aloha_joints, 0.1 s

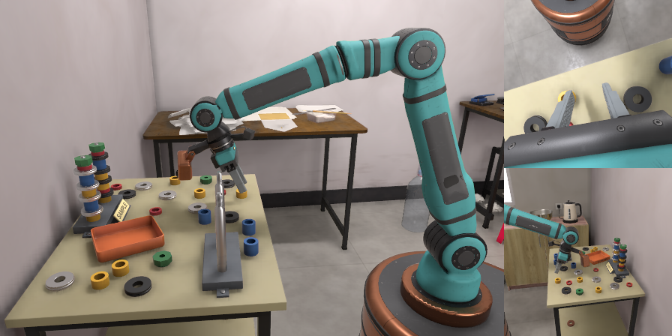R joints 0 15 96 0 93 0, 702 -1 62, -40 0 -92, 0 100 0, 48. Camera 668 1002 489, 1 -94 -35, -100 0 -1
[0.002, 0.265, 1.668, 0.001, 1.619, -0.007, 0.44]

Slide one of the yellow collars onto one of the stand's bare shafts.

[0.025, 0.270, 1.661, -0.008, 1.621, -0.029, 0.44]
